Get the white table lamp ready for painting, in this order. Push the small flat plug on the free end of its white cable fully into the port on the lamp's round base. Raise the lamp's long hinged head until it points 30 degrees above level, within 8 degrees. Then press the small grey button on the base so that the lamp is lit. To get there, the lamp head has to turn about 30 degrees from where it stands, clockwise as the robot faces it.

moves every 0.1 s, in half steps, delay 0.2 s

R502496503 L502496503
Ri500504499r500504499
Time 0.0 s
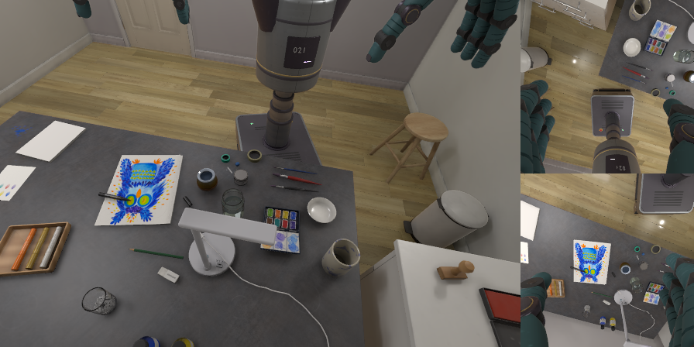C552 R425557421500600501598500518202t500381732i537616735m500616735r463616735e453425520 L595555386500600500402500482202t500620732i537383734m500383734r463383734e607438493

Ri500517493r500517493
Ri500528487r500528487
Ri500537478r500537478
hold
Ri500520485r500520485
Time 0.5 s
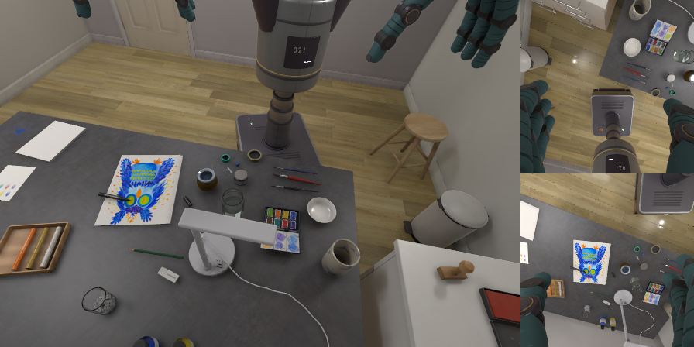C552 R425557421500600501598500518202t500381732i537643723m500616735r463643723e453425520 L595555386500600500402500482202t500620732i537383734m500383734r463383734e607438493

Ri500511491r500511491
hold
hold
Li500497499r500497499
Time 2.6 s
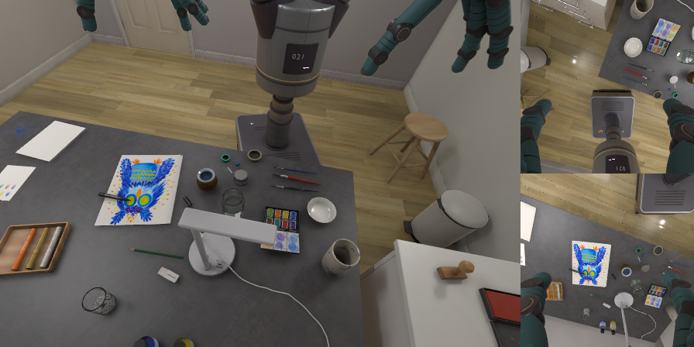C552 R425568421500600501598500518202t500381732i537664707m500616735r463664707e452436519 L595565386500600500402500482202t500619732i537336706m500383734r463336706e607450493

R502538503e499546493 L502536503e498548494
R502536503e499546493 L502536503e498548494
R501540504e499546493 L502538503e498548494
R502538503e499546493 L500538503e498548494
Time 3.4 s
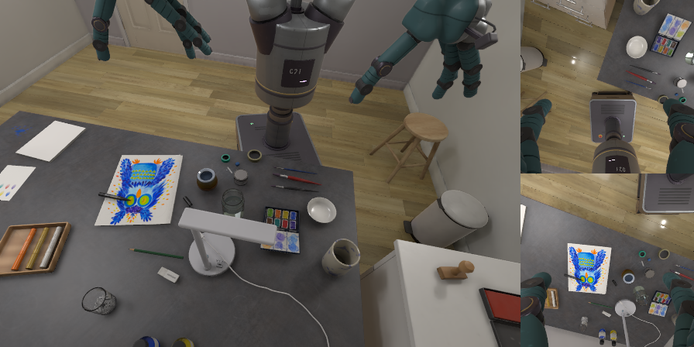C552 R425587421500600501598500518202t500381732i537664707m500616735r463664707e453454519 L595584386500600500402500482202t500619732i537336706m500383734r463336706e607467493

R502542503e499548493 L501542504e498550494
R502542503e499548493 L502542503e499550493
R501540502e499548493 L504542502e499550493
R501540504e499548493 L502542503e498550491
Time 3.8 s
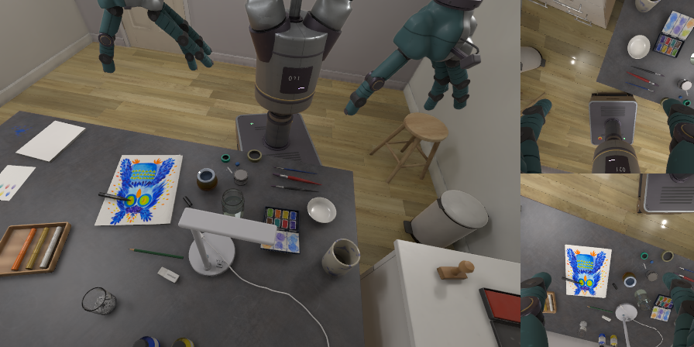C552 R425596421500600501598500518202t500381732i537664707m500616735r463664707e453463519 L595593386500600500402500482202t500619732i537336706m500383734r463336706e607476493

R501538502e499546493 L502540503e498550494
R502540503e499546493 L500540503e498548494
R502536503e499546493 L501536502e498548494
R502530503e500544497 L501530502e499546496
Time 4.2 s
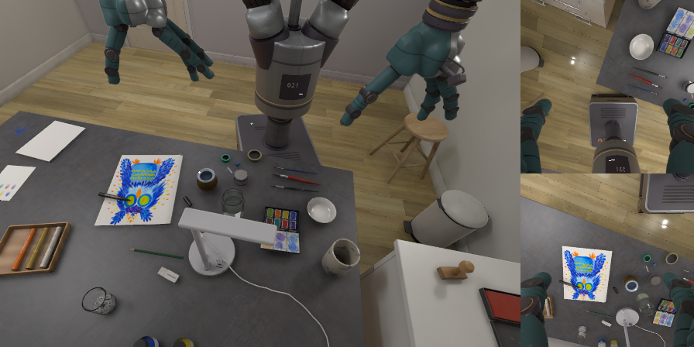C552 R425604421500600501598500518202t500381732i537664707m500616735r463664707e453472519 L595602386500600500402500482202t500619732i537336706m500383734r463336706e607485493

R501516502e500536497 L502518503e498538497
R501504502
hold
hold
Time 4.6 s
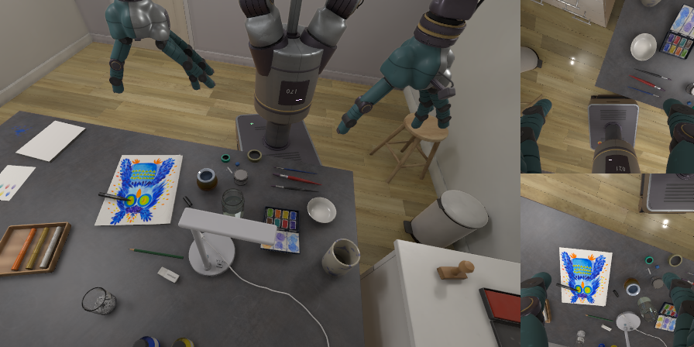C552 R425610421500600501598500518202t500381732i537664707m500616735r463664707e453478520 L595608386500600500402500482202t500619732i537336706m500383734r463336706e607492493

R501500504
hold
R502498503t500502500m500498500 Lt500498500m500502500
R505500496500506500500t500508500m500493500 Lt500492500m500508500
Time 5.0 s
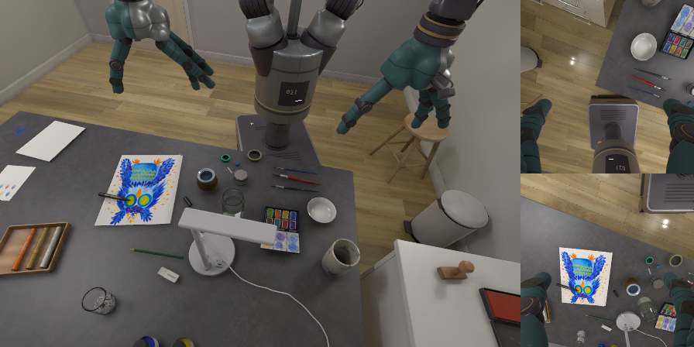C552 R425611421500600501598500518202t500381732i537664707m500616735r463664707e453478519 L595608386500600500402500482202t500619732i537336706m500383734r463336706e607492493

R507504487500514500500t500512500m500488500 Lt500488500m500512500
R510510477503524500500t500511500m500489500 Lt500489500m500511500
R514516469503530500500t500509499m500489499 Lt500491500m500511500
R514520463503534500500t500507500m500489500 Lt500493500m500511500
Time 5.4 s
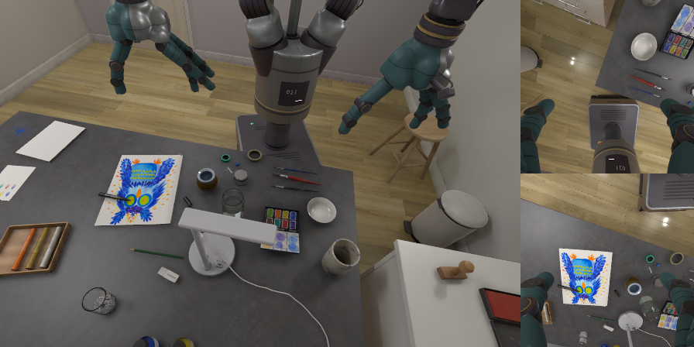C552 R426611419500600501599499511188t500390732i537664707m500607735r463664707e453479516 L595608386500600500402500482188t500610732i537336706m500393735r463336706e607492493

R515520460503536500500t500506500m500489500 Lt500494500m500511500
R515520460502536499500t500506500m500488500 Lt500494499m500511499
R515520460502536499500t500507500m500489500 Lt500493499m500511500
R516520462502536499500t500508500m500489500 Lt500493499m500512500
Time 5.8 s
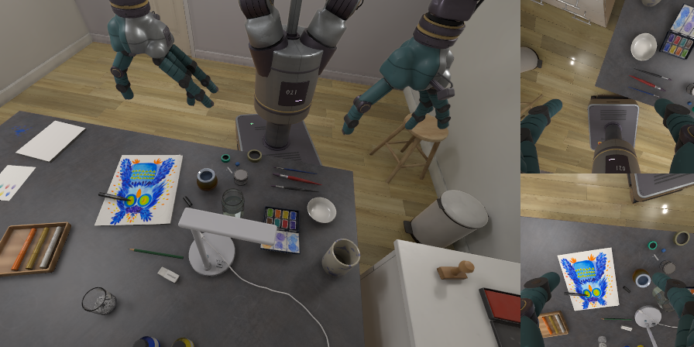C552 R428616411501600504599499486166t500399732i537664707m500593735r463664707e453483506 L595608386500600500402500482167t500601733i537336706m500406735r463336706e607492493

R516520462503536500500t500508500m500488500 Lt500492500m500513500
R515520460503536500500t500508499m500488500 Lt500491500m500512500
R515518460500536500500t500509499m500488500 Lt500491500m500512500
R515518460499536498500t500509500m500488500 Lt500491500m500512500
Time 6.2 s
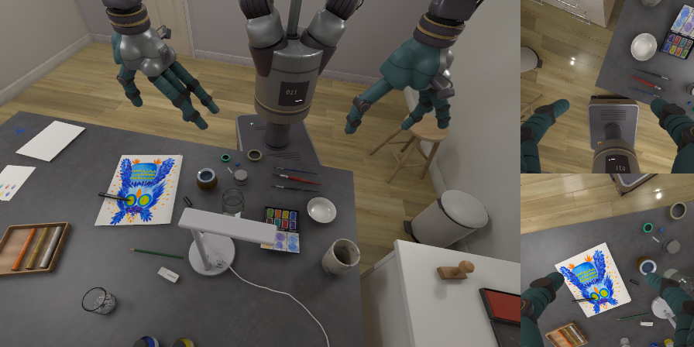C552 R431621403503600506592500460144t500407733i537664707m500579735r463664707e454488495 L595608386500600499402500482144t500593732i537336706m500421734r463336706e607492493

R514520463500536497500t500509500m500488500 Lt500491500m500512500
R514520463500536497500t500510500m500488500 Lt500490500m500512500
R515520460502536499500t500510500m500488500 Lt500489500m500512500
R515518460500536497500t500511500m500488500 Lt500489500m500512500
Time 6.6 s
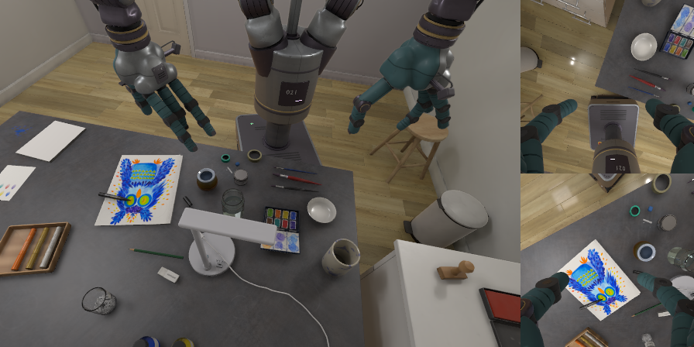C552 R434626394506600507577500437120t500417732i537664707m500565735r463664707e455494486 L595608386500600499402500482120t500583732i537336706m500435734r463336706e607491493

R515520460500536497500t500510500m500488498 Lt500490500m500512500
R512520463499536498500t500510500m500488490 Lt500490500m500512500
R516520462499536498500t500511500m500488484 Lt500489500m500512500
R516520462499536498500t500512500m500488479 Lt500488500m500512500
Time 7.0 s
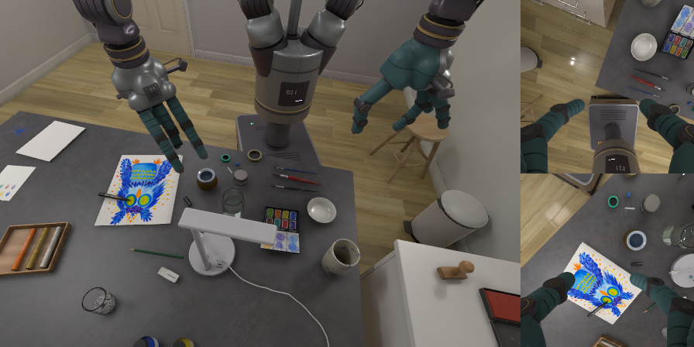C552 R436631385510599507557500418094t500428732i537664707m500550734r463664707e456499478 L595608386500600500402500482094t500572732i537336706m500449735r463336706e607491493

R518520458499536496500t500512500m500489485 Lt500488500m500512500
R520524454499536496500t500512500m500490492 Lt500488500m500512500
R523526449499536496500t500512494m500491498 Lt500488500m500512500
R531530440499536498500t500512487m500494499 Lt500488500m500512500
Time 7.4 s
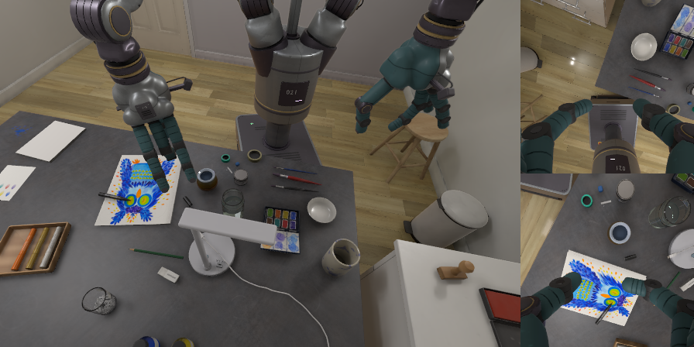C552 R439635377513599505534500406065t500441732i537664707m500534712r463664707e458506470 L595608386500600500402500482067t500559732i537336706m500463735r463336706e607491493

R537534430498536497500t500511483m500494500 Lt500488500m500505500
R544538423498536497500t500512481m500496500 Lt500488500m500505500
R542540421498538497500t500511487 Lt500487500
R544540420496538498500t500509493 Lt500487500
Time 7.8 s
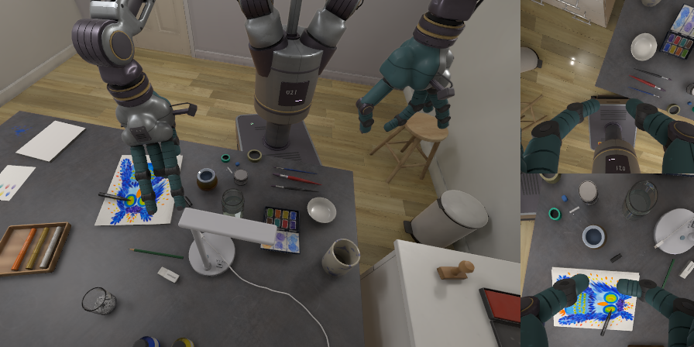C552 R446643363516599502507501400041t500457718i537664707m500526711r463664707e461516460 L595608386500600499402500482042t500546732i537336706m500475735r463336706e607491494

R544540420495536497500t500506498 Lt500487500
R545538419495536497500t500505500 Lt500498499m500502499
R544540420493536498500t500504501 Lt500494498i500504504m500512496r500504504
R540540431493530498500t500502500 Lt500496500i500499500m500499500r500499500
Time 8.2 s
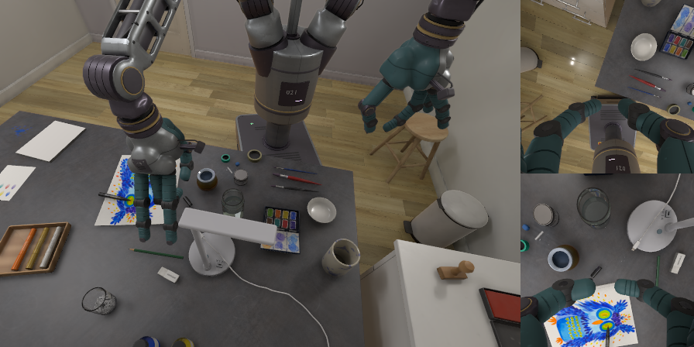C552 R454652346518598499480502402029t500467707i537664707m500524711r463664707e467531449 L595608386500600499402500482026t500531732i537336706m500477735r463336706e607491494

R534540446493524498500t500503499i500498502m500496498r500498502 Lt500496500i500499500m500497501r500499500
R527542463493516498500t500502500i500501500m500499500r500501500 Lt500497501m500494502
R523546477494508499500t500501500i500499500m500498499r500499500 Lt500498499i500501501m500503499r500501501
R519544488t500503499i500495504m500496498r500495504 Lt500493497i500506505m500513495r500506505
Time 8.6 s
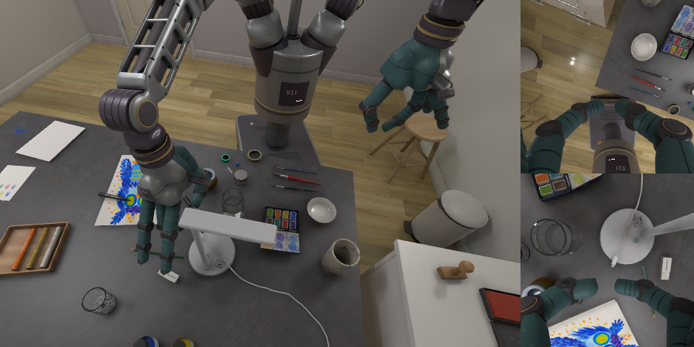C552 R461661332519598494460502408024t500471707i537663707m500523710r463663707e471543442 L595608386500600500402500482021t500528731i537335706m500478734r463335706e607491494

R513540495t500502500i500500499m500501500r500500499 Lt500499500i500501500m500501500r500501500
R509522498i500506494m500502501r500506494 Lt500500501i500499499m500495502r500499499
Ri500507494r500511490
Ri500507494
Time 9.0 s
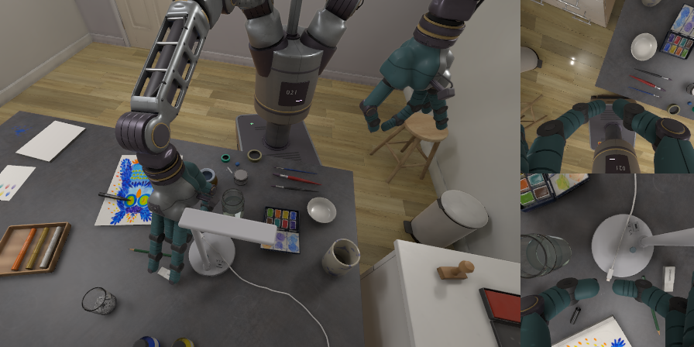C552 R465670329519598493459501409020t500473707i537656714m500521709r463656714e472549440 L595608386500600500402500482012t500524730i537339709m500484732r463339709e607491494

Ri500506494r500506494
Ri500506494r500506495
Ri500505495
Ri500504496
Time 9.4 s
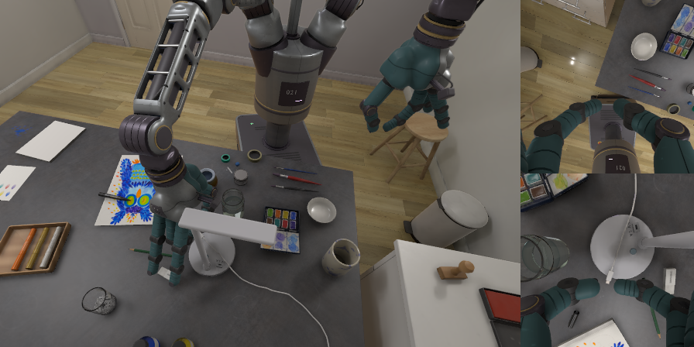C552 R465670329519598492459500409022t500473708i537660711m500523710r463660710e472548440 L595608386500600500402500482020t500526732i537336707m500478735r463336707e607491494

R501492504i500504496r500503497 L504494505
Rr500501499
Ri500504496r500501499
R502496503i500504496
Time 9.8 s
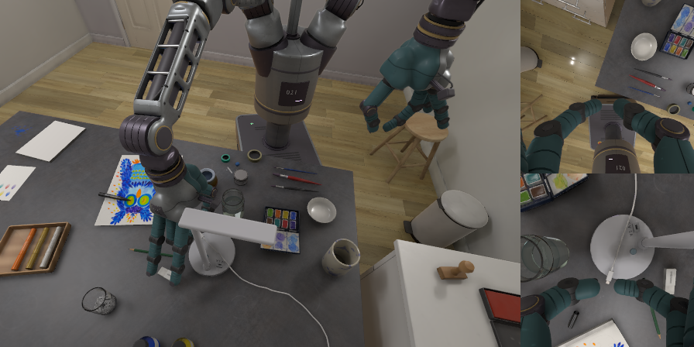C552 R465670329519598492459500409022t500473708i537657713m500523710r463663708e472547441 L595608386500600500402500482020t500526732i537336707m500478735r463336707e607491494

Ri500504496
R501500504500502500500i500504496
R497512502500504500500i500504496
R496524501500506500500i500505495
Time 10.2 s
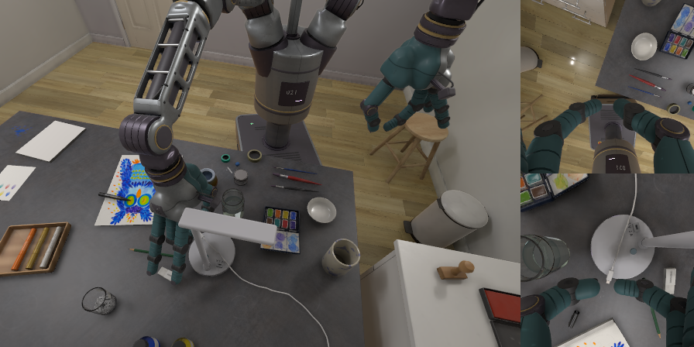C552 R465670330519598492459500409022t500473708i537654715m500523710r463662708e472547441 L595608386500600500402500482020t500526732i537336707m500478735r463336707e607491494

R493532501500506500500i500507494
R496532501497506500500
R494528502497506500500
R497524502497506500500i500506495 L501496504
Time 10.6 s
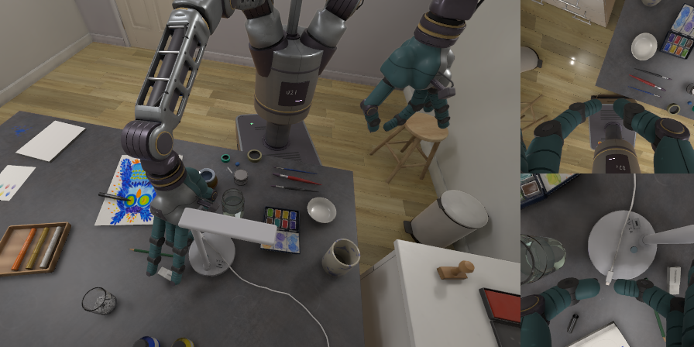C552 R464676329519598491455501411022t500473708i537653716m500523710r463662708e471551439 L595608386500600500402500482020t500526732i537336707m500478735r463336707e607491494

Ri500505496
Ri500506494
Ri500506494
Ri500506494
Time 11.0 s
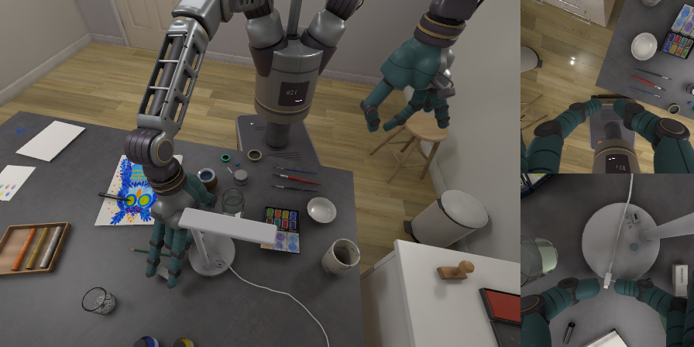C552 R463681329519598490452500412022t500473708i537657713m500523710r463662708e471552439 L595608386500600500402500482020t500526732i537336707m500478735r463336707e607491494

Ri500511490
hold
R500500503i500507494
R500502503501500502500i500505495
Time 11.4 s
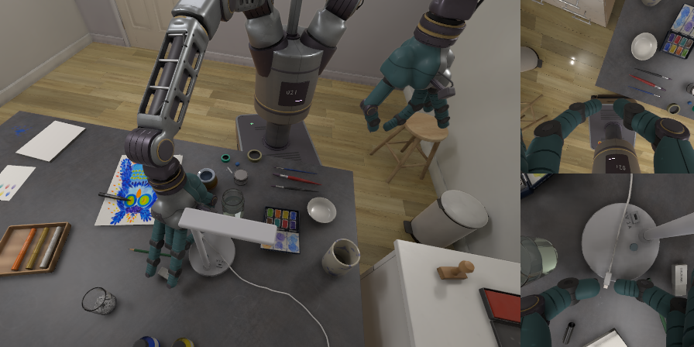C552 R463680329519598489452500412022t500473708i537659712m500523710r463662708e471552439 L595608386500600500402500482020t500526732i537336707m500478735r463336707e607491494

R500506503i500503497
R501504502i500502498
R500504503500500500500i500504496
R500502503i500504496
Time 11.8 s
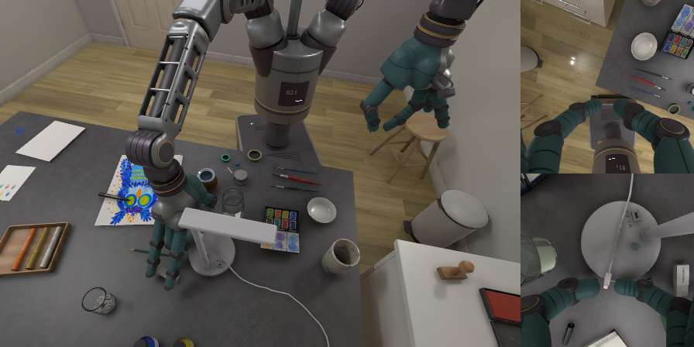C552 R463682329518598490452500412022t500473708i537662709m500523710r463662708e471554439 L595608386500600500402500482020t500526732i537336707m500478735r463336707e607491494

R501502504
R502498503
hold
R502496503
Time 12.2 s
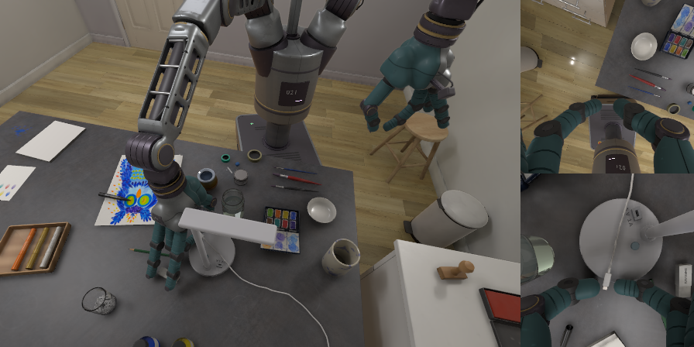C552 R463683329518598490452500412022t500473708i537661709m500523710r463662708e471554439 L595608386500600500402500482020t500526732i537336707m500478735r463336707e607491494

Rm500501501
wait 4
Rt500505500i500503497m500496500r500502498
Rm500495500
hold
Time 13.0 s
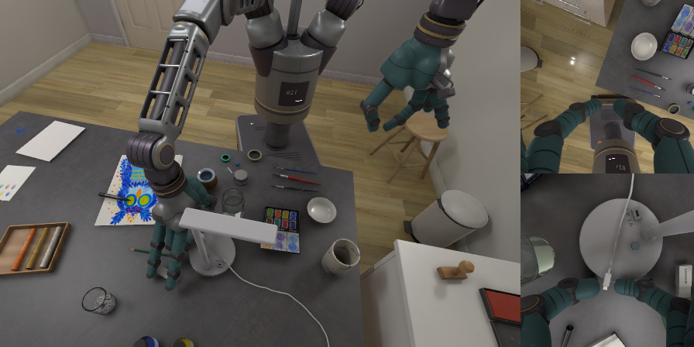C552 R463683329518598490453500412021t500474708i537661710m500523710r463662708e471554439 L595608386500600500402500482020t500526732i537336707m500478735r463336707e607491494

Rt500504500m500495500
Rm500495500
Rt500503500
Rt500504500m500495500
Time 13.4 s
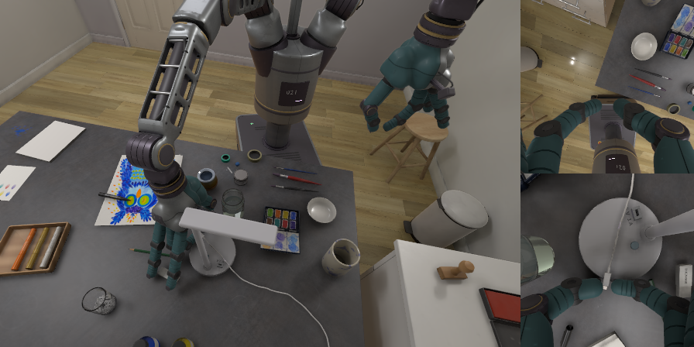C552 R463683329518598490452500412010t500479708i537660711m500517710r463661709e471554439 L595608386500600500402500482020t500526732i537336707m500478735r463336707e607491494

Rt500504500m500495500
Rt500500499m500499500
Rt500501499i500502498m500497498r500500499
Rt500501498i500496503m500496497r500495504
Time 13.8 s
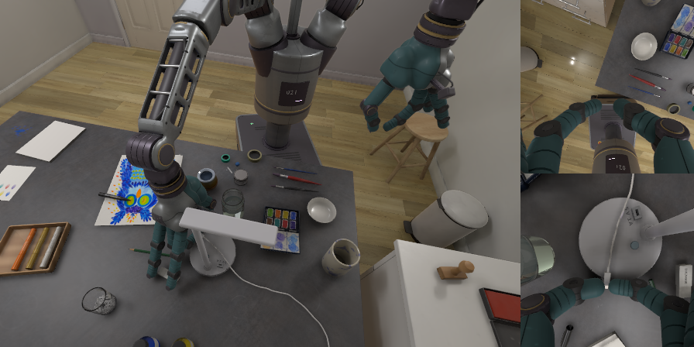C552 R463683329518598490452500412005t500481709i537660711m500514711r463661709e471554439 L595608386500600500402500482020t500526732i537336707m500478735r463336707e607491494

Rt500503498i500493506m500495497r500491507
Ri500492506r500492506
Ri500495504r500494505
Ri500496503r500499501
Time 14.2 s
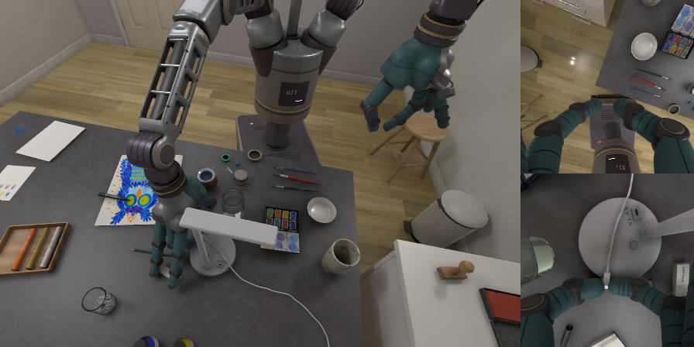C552 R463683329518598490453500412005t500481708i537651718m500514710r463648720e471554439 L595608386500600500402500482020t500526732i537336707m500478735r463336707e607491494

Rt500503499r500499500
hold
hold
R502486503r500493504
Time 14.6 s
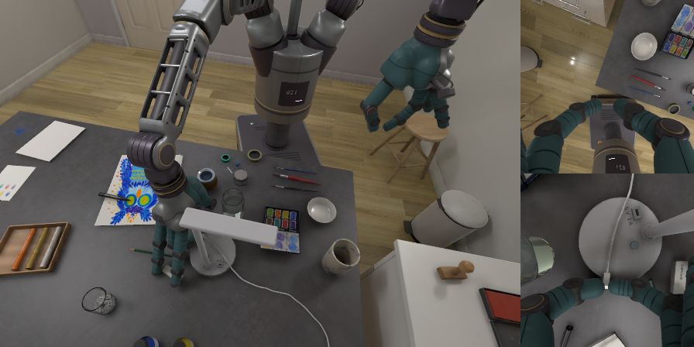C552 R463683329518598490453500412005t500481708i537647721m500514710r463648720e471554439 L595608386500600500402500482020t500526732i537336707m500478735r463336707e607491494

R501476502i500503497
R501468502i500505496r500495503
R500464503i500506495r500501499 L500498503
R501452507499500498500i500509493r500504498 L483502498493502501500
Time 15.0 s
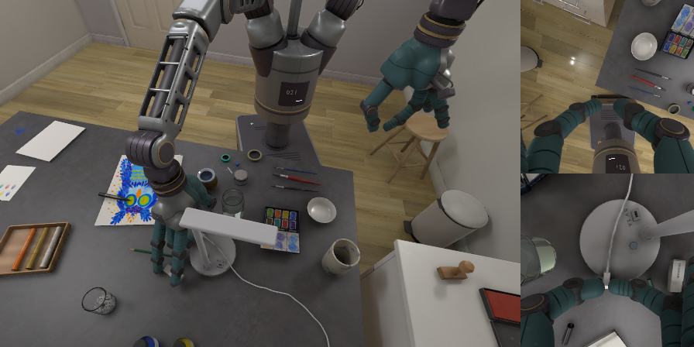C552 R463680329518598490452500412005t500481708i537645722m500514710r463642723e471552439 L595608386500600500402500482020t500526732i537336707m500478735r463336707e607491494

R501438512495502494500r500504497 L463506491485504504500
R500432523487506487500 L435510485475508504500
R500434533481508479500 L417514479468510505500
R499440541476510476500 L403520477464510506500
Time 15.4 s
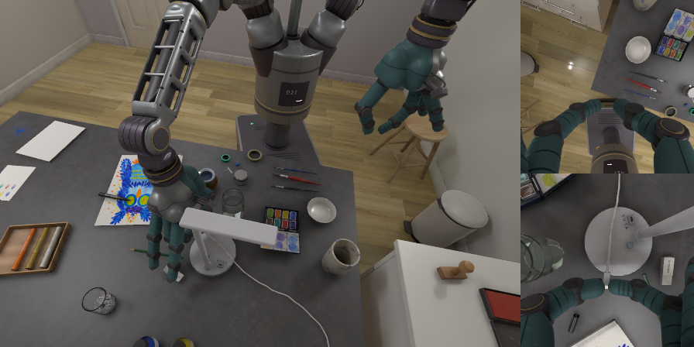C552 R463670331522597486451498413005t500481708i537648720m500514710r463645721e468541444 L588610383498600491401496485020t500526732i537336707m500478735r463336707e606489497

R499440541475512474500i500506495r500502499 L401522474462510510500
R503440543473512475500 L401522474461510512500
R505440542473510475500 L402522473460510514500
R508446539473510475500 L401524471460510514500
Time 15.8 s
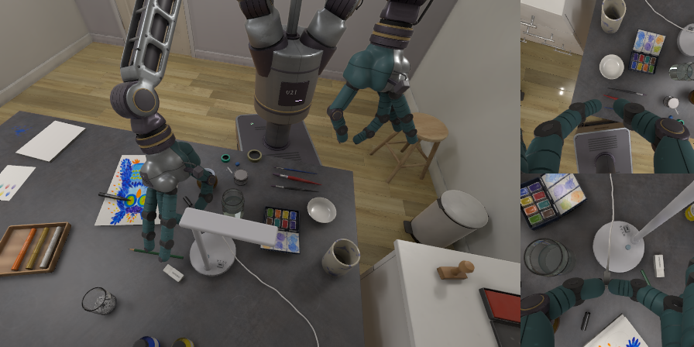C552 R464658337534588466443490418005t500481708i537648720m500514710r463647720e454521460 L567615377491594468401489494020t500526732i537336707m500478735r463336707e602485502

R512452534473510475500 L401524471461510515500
R524464524472510474500e419500559 L401524471462512517500
R535476516471508477500e422518546 L405524473462512517500
R543490507474508480500e429536530 L415522475467510516500
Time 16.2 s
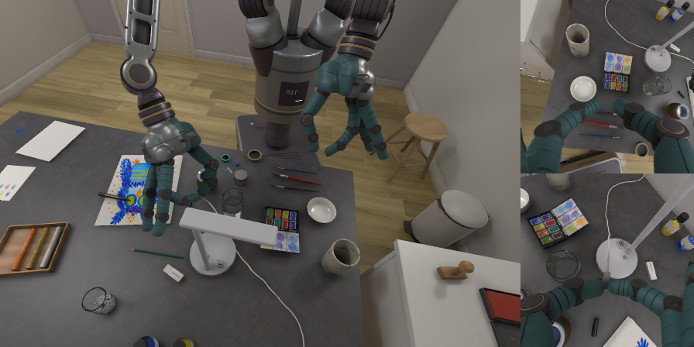C552 R467649343542573446435483426005t500481708i537648720m500514710r463648719e438513476 L546620370480582447402480506020t500526732i537336707m500478735r463336707e596485502

R544498501476508483500e431550519 L426520480471508515500
R544504498478506484500e435560511 L434516481476508514500
R543504497479506486500e438566505 L441514480480506513500
R542504495479506486500e443570502 L448516482481506512500
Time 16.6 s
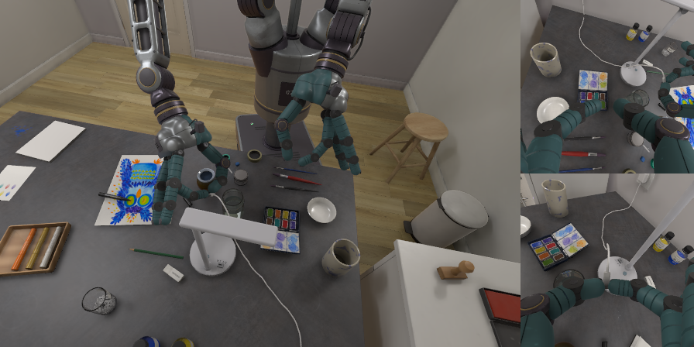C552 R475647343545558433429478433005t500481708i537648720m500514710r463648719e425520483 L530624364469568433405472517020t500526732i537336707m500478735r463336707e589489497

R542504495479504486500e453568496 L451514483483506511500
R548506496477506487500e480556478 L457518481485504510500e469538461
R555508495475508487500e502550460 L460518475488504507500e468540459
R561508490470508488500e510556449 L465522472489502506500e471542459
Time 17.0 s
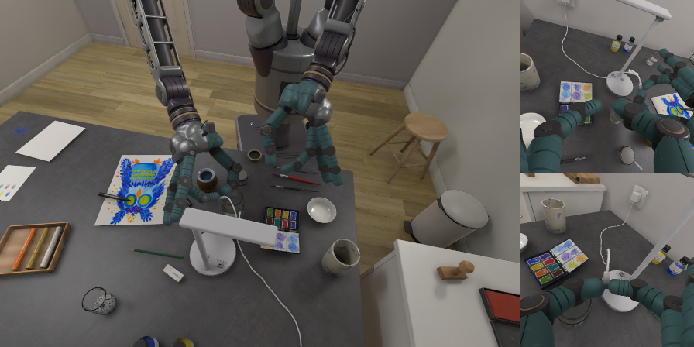C552 R483649341546545423425475439005t500481708i537648720m500514710r463648719e417530482 L519628360462558428408468523020t500526732i537336707m500478735r463336707e584494490

R560510489470510488500e508570445 L469524463494502505500e475546459
R558510490471510489500e508580448 L469528461e477550457
R547506491478508492500 L474526457e478550459
R533504497485504494500 L478526459
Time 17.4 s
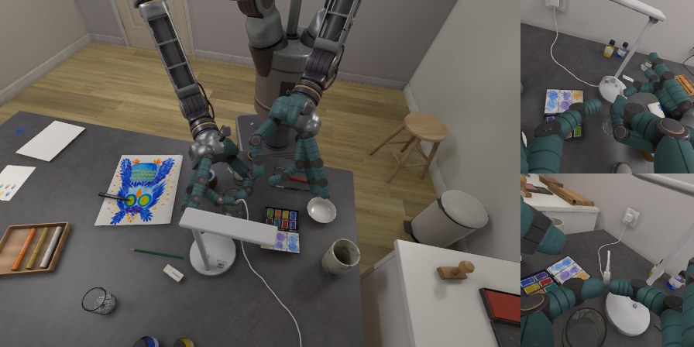C552 R495650338543525413419469451005t500481708i537648720m500514710r463648719e419541473 L511633352459553426409467526020t500526732i537336707m500478735r463336707e578502483

R518498501492502496500 L482524464
L485520471
L493508485
hold
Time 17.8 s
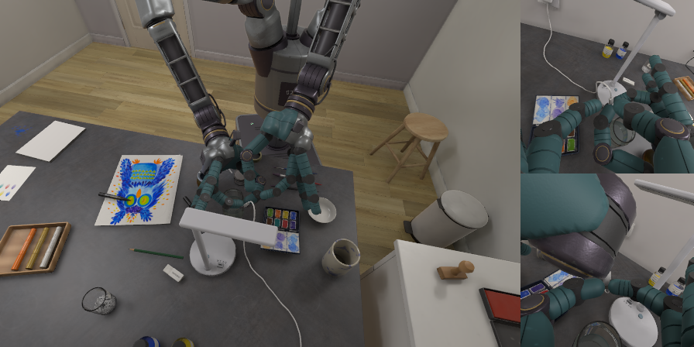C552 R499651337541517411417468455005t500481708i537648720m500514710r463648719e420547469 L506639344459554426410466526020t500526732i537336707m500478735r463336707e575510477

hold
R501496502 L502496503
L499498498m500501500
L493496491505500496500t500498499i500503502m500505498r500503502
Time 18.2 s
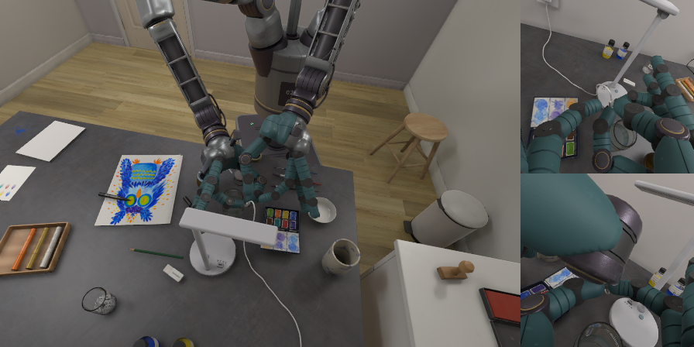C552 R499651337542517411417468455005t500481708i537648720m500514710r463648719e420547469 L506639343459553426410466526020t500526732i537336707m500478735r463336707e575511476

L487494487511502494500t500498500i500500499m500502500r500500499
L486494485512502493500i500501501m500503499r500501501
L492498486511502494500t500496499i500508506m500504499r500508506
L490502487t500501500i500499499m500499500r500499499
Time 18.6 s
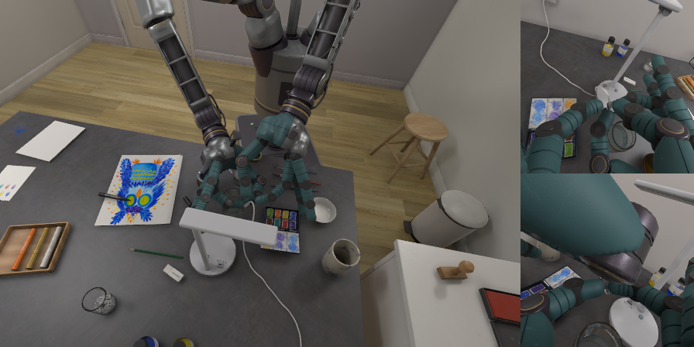C552 R499651337542518411417468455005t500481708i537648720m500514710r463648719e420547469 L504639341460559429409468525016t500524731i537337707m500480734r463337707e575512475

L494502489502500499500t500500501m500498501
L498502497t500501501
Li500497498
hold
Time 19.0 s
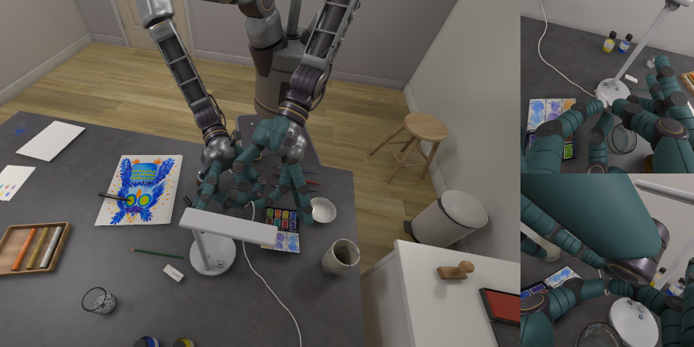C552 R499651337542518411417468455005t500481708i537648720m500514710r463648719e420547469 L502641338461561431408469525016t500524732i537337707m500480734r463337707e575514474

Lt500496500m500504500
Lt500495500m500505500
Lt500495500
Lt500495500m500505500
